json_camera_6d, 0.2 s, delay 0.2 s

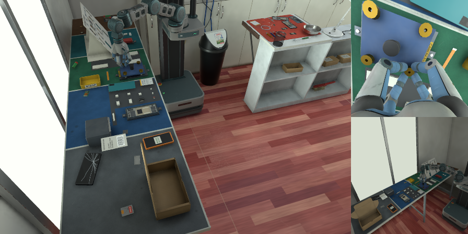R -351 -354 1586, 0 70 71, -98 -14 14, 19, tips 0 -19 155, 19 0 157, 0 18 156, -19 0 157. Base. Camera 933, 0 -70 -71
{"arm": {"position": [-0.351, -0.354, 1.586], "rotation": [-0.194, 0.699, -0.688, -0.981, -0.136, 0.138], "gripper": 0.019, "thumb": [0.000, -0.019, 0.155], "index": [0.019, 0.000, 0.157], "middle": [0.000, 0.018, 0.156], "ring": [-0.019, 0.000, 0.157]}, "base": [0.000, 0.000, 0.000]}

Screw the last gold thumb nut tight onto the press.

{"arm": {"position": [-0.351, -0.354, 1.586], "rotation": [-0.915, 0.288, -0.281, -0.403, -0.650, 0.644], "gripper": 0.004, "thumb": [0.000, -0.007, 0.149], "index": [-0.015, 0.004, 0.134], "middle": [0.000, -0.016, 0.132], "ring": [0.014, 0.004, 0.135]}, "base": [0.000, 0.000, -0.002]}
